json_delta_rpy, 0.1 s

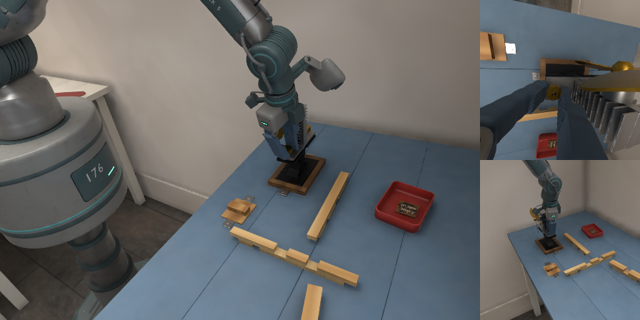R 641 118 921, 7 25 -97, 50 83 25, 22. Base. Camera 733 -509 1340, -28 77 -58, 96 25 -12

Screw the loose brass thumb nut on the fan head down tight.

{"arm": {"rotation": {"roll": 0.1, "pitch": -0.1, "yaw": -0.7}, "grip": 0.38}}
